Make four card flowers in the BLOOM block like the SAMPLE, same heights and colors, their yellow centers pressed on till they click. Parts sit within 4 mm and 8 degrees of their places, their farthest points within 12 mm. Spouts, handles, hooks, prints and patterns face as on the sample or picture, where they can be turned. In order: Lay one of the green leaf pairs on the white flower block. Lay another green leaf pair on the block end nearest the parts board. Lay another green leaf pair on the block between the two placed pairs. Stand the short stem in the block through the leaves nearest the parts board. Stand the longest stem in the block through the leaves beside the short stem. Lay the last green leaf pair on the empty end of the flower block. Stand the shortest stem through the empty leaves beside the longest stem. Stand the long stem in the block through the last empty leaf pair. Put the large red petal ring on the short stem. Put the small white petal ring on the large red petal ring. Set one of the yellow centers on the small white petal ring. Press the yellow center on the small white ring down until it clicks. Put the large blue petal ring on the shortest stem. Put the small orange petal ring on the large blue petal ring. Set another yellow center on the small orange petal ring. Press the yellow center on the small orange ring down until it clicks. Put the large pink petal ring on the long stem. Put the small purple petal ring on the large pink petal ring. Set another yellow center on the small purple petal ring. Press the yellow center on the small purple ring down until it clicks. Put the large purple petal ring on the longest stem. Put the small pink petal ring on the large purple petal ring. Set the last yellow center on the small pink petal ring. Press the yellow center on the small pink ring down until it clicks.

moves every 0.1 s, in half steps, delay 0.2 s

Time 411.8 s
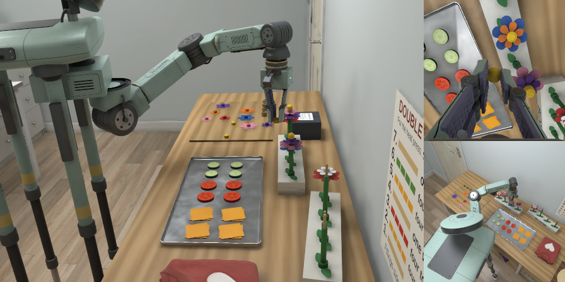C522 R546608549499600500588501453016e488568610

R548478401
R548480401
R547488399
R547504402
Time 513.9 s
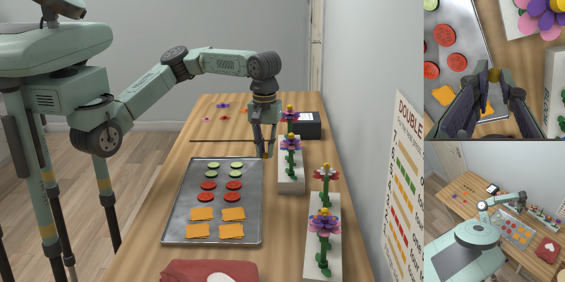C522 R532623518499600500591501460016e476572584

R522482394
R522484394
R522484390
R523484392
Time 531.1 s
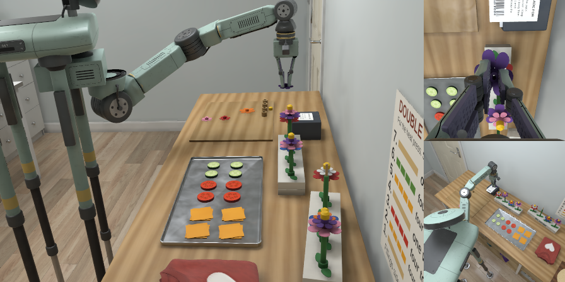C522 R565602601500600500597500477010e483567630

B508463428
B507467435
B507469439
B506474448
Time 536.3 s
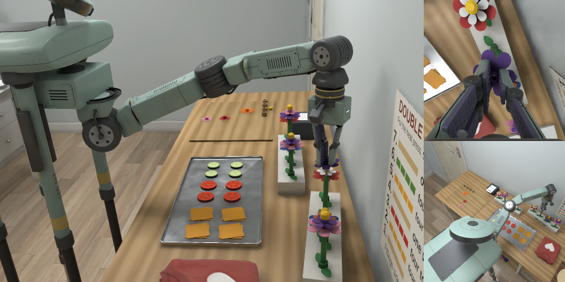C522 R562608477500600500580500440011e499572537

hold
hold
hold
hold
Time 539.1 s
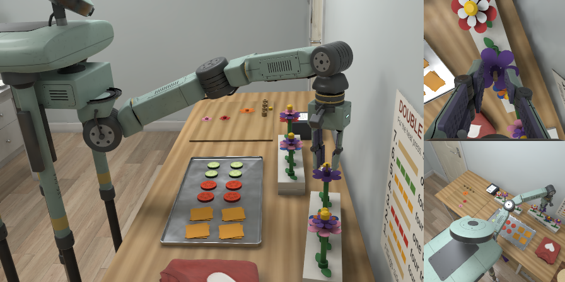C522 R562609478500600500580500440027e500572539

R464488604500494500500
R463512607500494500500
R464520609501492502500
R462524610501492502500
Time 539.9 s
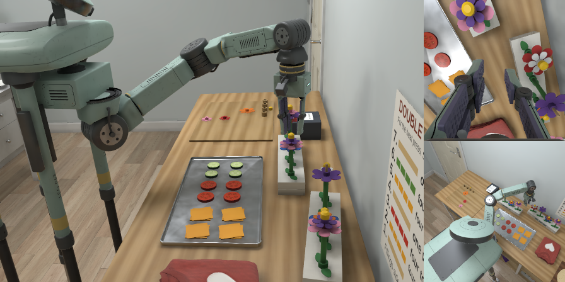C522 R548604518501600500585499448027e487566581

R464526609501492502500e436510578
R464524609501492502500
R462524610501494502500
R463522607501494502500
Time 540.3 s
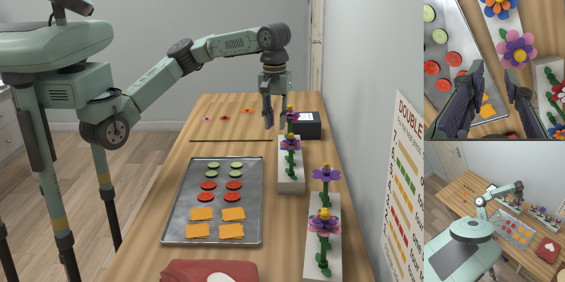C522 R539610544501600500588499453027e470570604

R464522604501492502500
R464522604501492502500
R464524606501494502500
R464522606500494500500
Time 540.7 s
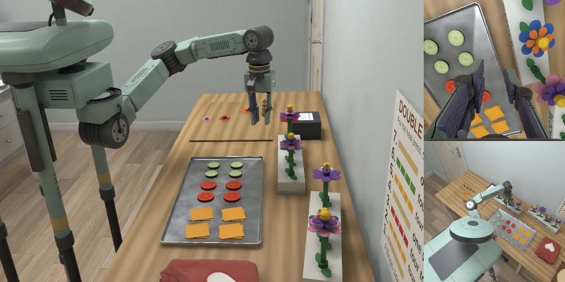C522 R531615567501600500591499458027e454575616

R461524608500492500500
R463522607500492500500
R464522606501494502500
R464522609501492502500e437512518
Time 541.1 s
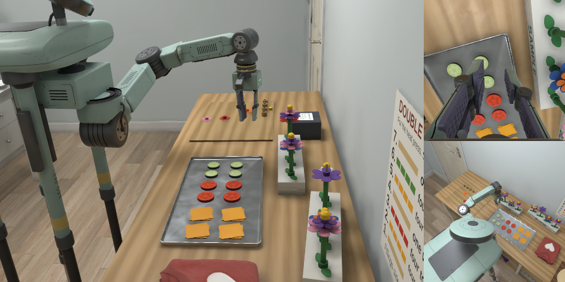C522 R522620590501600499593499462027e439580624

R463524607501492502500e432488510
R463522607502494499500e439488506
R463522607502494499500e447502506
R463524607500492500500
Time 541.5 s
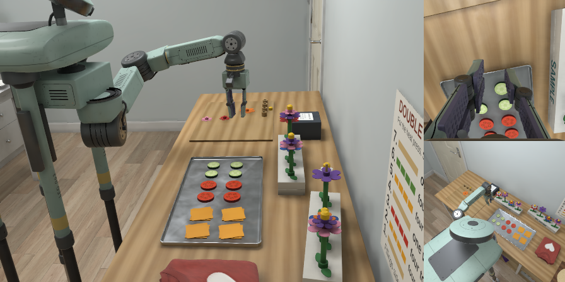C522 R515624613500600499594500467027e425580627

R464522606501492502500
R463522607501492502500
R464522604502494499500
R464522604502494499500
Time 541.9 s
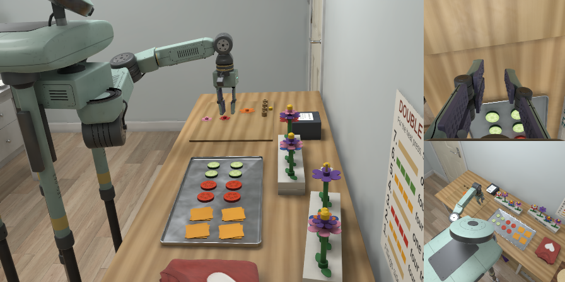C522 R507629636500600499596500472027e417584628

R463524607503492501500
R464522604501492502500
R464522606502494499500
R465524603502494499500
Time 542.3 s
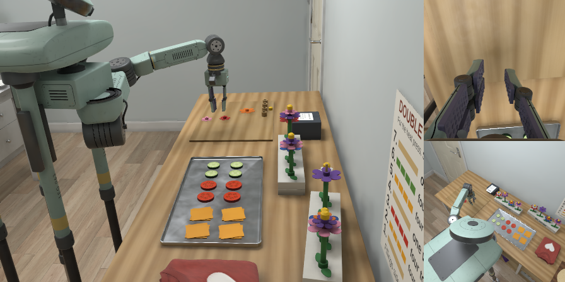C522 R498634659500600499597500478027e414588629

R464528606502492499500
R468534600502492499500
R470544591503494501500
R481548565
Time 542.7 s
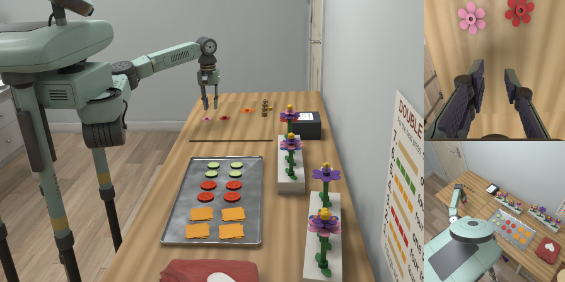C522 R491639678500600499598499482027e416590630

R491546537503498501500
R497528515
hold
hold
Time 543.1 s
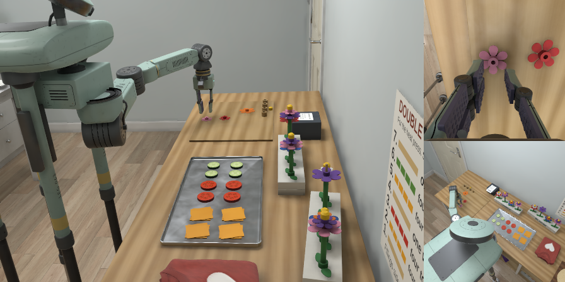C522 R486649693500600499599500485027e422596630

hold
hold
R502516504
R503530505
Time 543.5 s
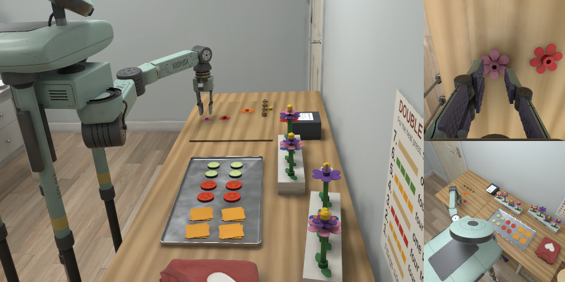C522 R486650693500600500599500485027e422596630

R502534504
R501526502
R498514501
hold
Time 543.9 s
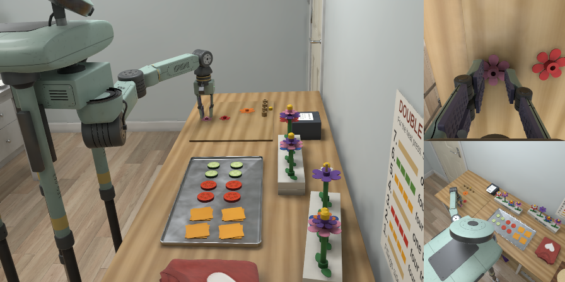C522 R487654694500600500599500485027e422598630

hold
R502500499500500500490
R502500499500500500490
R500500500500500500483
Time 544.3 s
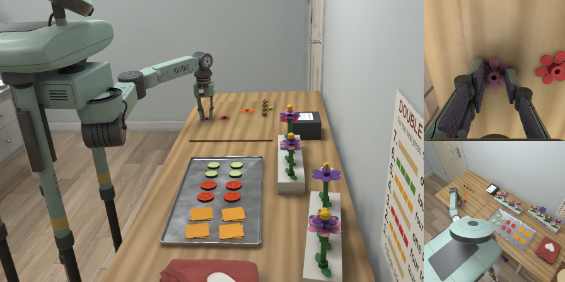C522 R486656694500600500599500485027e422599631

hold
R500500500
hold
hold
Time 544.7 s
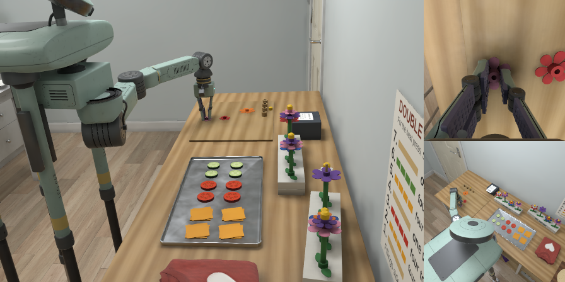C522 R486656694500600500599500485014e422599631

hold
R504474486
R511448469500502500500
R520438441500506500500
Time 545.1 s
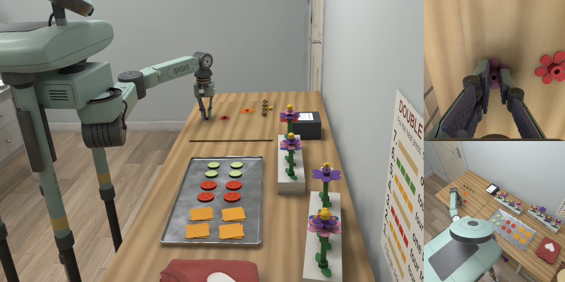C522 R486656694500600500599500485012e422599631

R529448416500508500500
R536458398498508501500
R536466394498510501500
R536472394497510499500
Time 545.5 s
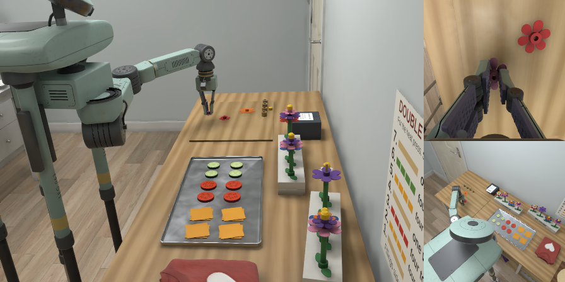C522 R492644680500600501598500481011e416592630

R537472393497510499500
R536472391498510501500
R538472390498510501500
R538472395497508499500
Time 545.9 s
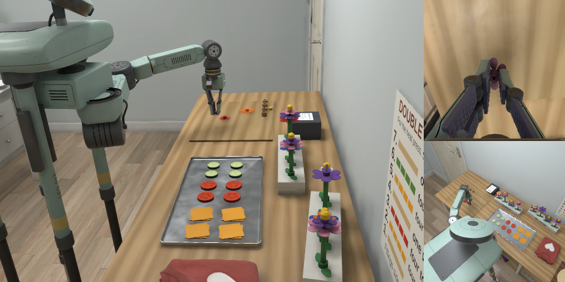C522 R498639660500600500597500475010e414589630

R538474395497508499500
R537472393498510501500
R537472393500510500500
R539472392499510498500
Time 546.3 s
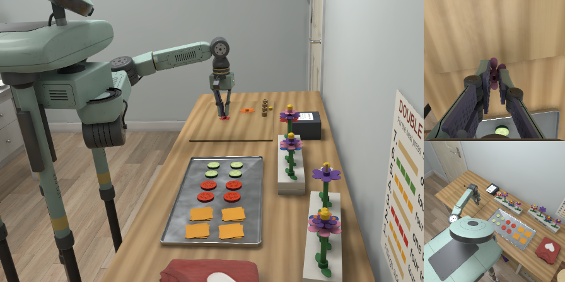C522 R506633637500600500595500468010e417585629

R536474396498510501500
R536474396498510501500
R537472393498510501500
R536472396497508499500
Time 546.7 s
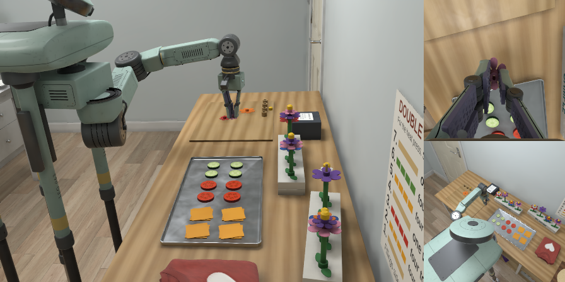C522 R515626612500600500592500460010e429580626

R536472394499508498500
R536472394500510500500
R538472395500510500500
R538474395498510501500
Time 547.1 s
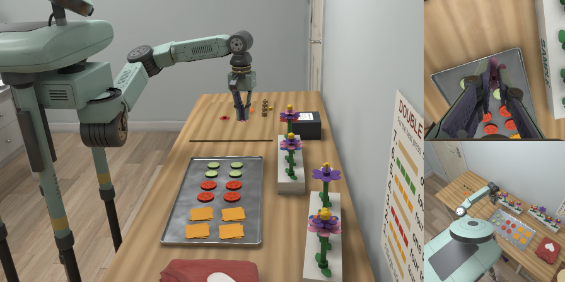C522 R523620589500600500589500455010e443575621

R536474396497510499500
R535474397499508498500
R536472396499508498500
R537472393500510500500
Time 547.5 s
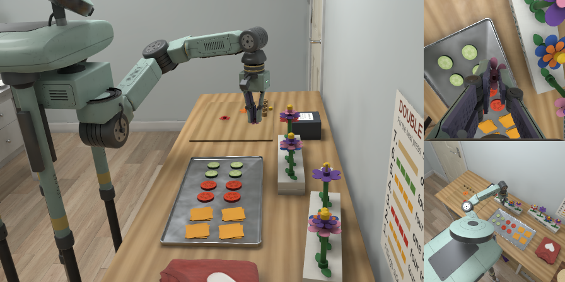C522 R531614567500600500586500448010e458570612

R535474397500510500500
R535472397499510498500
R535472397499510498500
R537472393499510498500
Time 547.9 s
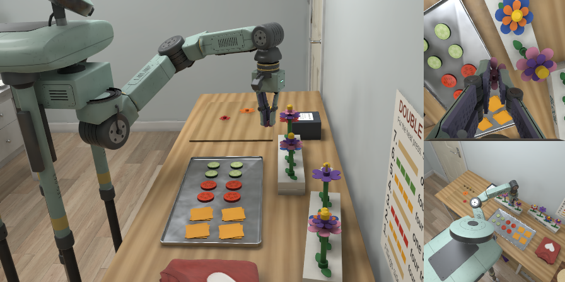C522 R538609546499600500582501443010e470567602

R538474395500508500500
R536474396499508498500
R536472394499510498500
R536476396499510498500
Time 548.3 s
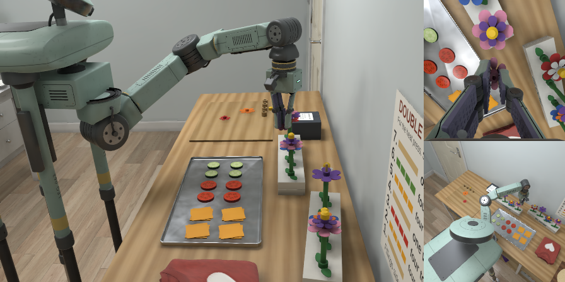C522 R547602521499600500578501437010e486564579

R538480395499510498500
R536496398499508498500
R532514405499508498500
R524534435
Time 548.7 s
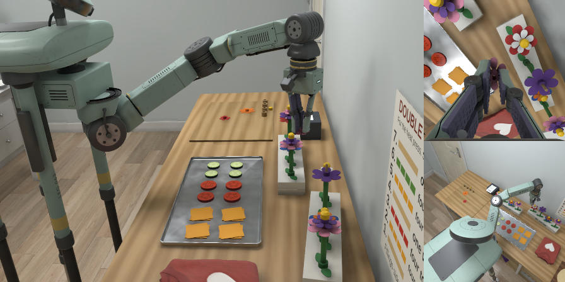C522 R554598501499600500573500432010e493564562

R513542466501504497500
R506530490
hold
hold
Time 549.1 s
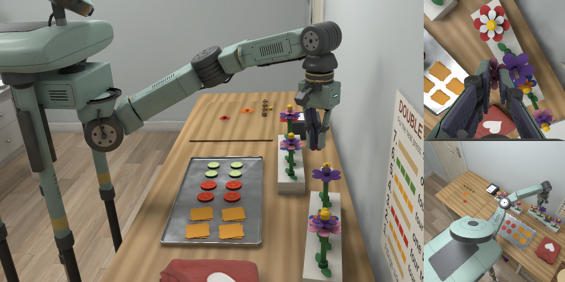C522 R559604486500600500570500429010e498568548

hold
R508502477
R516504455
R514512451
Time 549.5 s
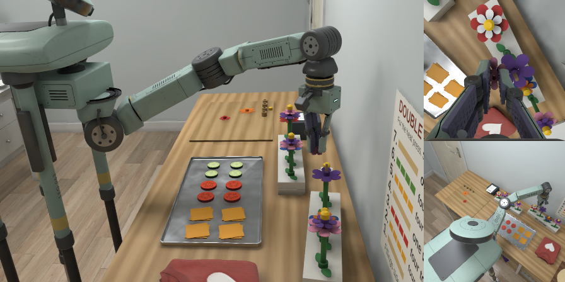C522 R559604486501600500570500429010e498568546

R510516465
R507512483
hold
hold
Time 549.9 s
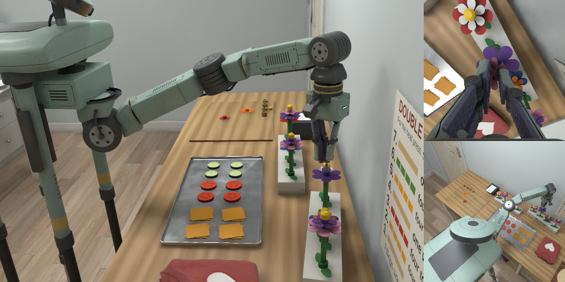C522 R562606478500600500570500429010e499570538

hold
R500502500
R499508498
R500510500
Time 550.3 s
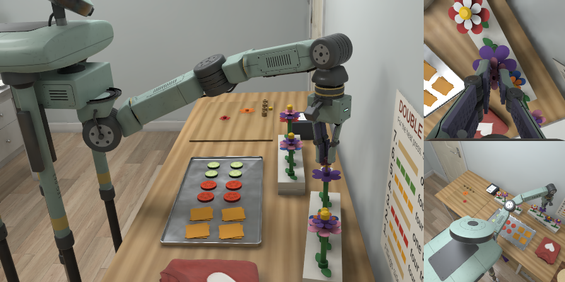C522 R562607477501600500570500429010e499570537

R500510500498498501500
hold
hold
hold
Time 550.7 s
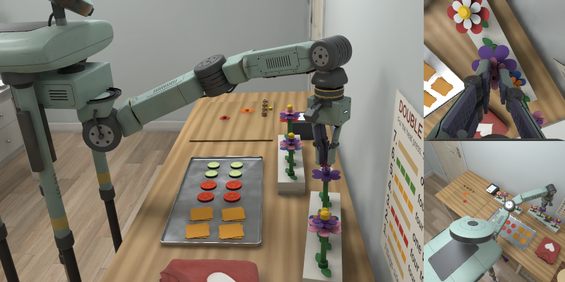C522 R562608477500600499571499429010e499571538

R503508501
hold
hold
hold
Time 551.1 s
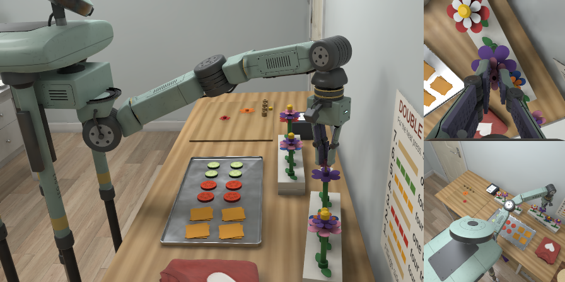C522 R562608477500600499571499429011e499571538

hold
hold
hold
hold
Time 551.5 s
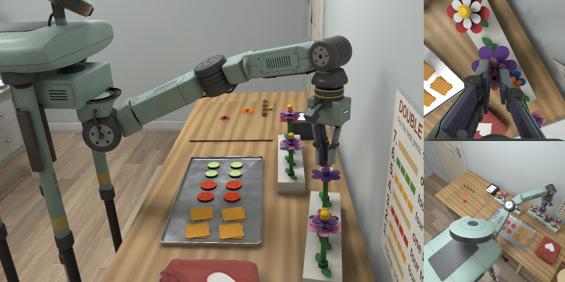C522 R562608477500600499571499429011e499571538

R502508499
hold
hold
hold
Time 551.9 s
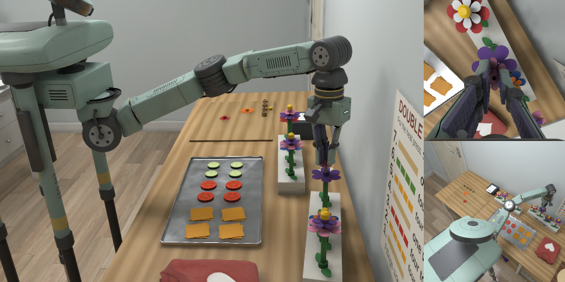C522 R562608477500600499571499429011e499571538

R501500502
R501492502
R500490500
hold
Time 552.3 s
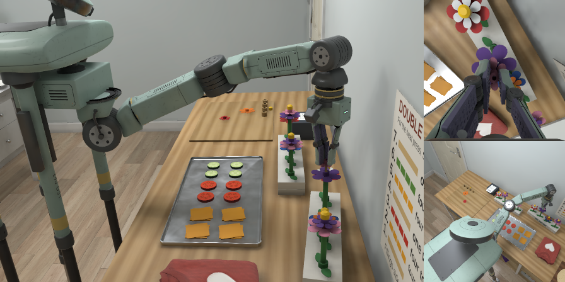C522 R562608477500600499571499429011e499571538

hold
hold
R500504500
R500508500
